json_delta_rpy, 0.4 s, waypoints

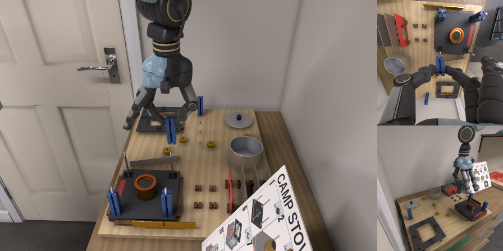R 635 122 227, -2 1 -100, -99 12 2, 15, tips 0 -21 175, 30 102 173, 0 18 177, -30 95 176. Base. Camera 646 -483 634, 5 81 -58, 100 -7 -2

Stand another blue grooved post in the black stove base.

{"arm": {"position": {"x": -3.0, "y": -10.4, "z": -13.5}, "rotation": {"roll": -0.3, "pitch": 0.5, "yaw": 0.0}, "grip": 0.00, "thumb": {"thumb_x": 0.0, "thumb_y": 19.8, "thumb_z": -8.6}, "index": {"index_x": 0.0, "index_y": -0.4, "index_z": 0.2}, "middle": {"middle_x": 0.0, "middle_y": -31.9, "middle_z": -16.0}, "ring": {"ring_x": 0.0, "ring_y": -0.4, "ring_z": 0.2}}, "base": {"forward": -0.1, "left": 0.0, "turn_left": 0.0}}
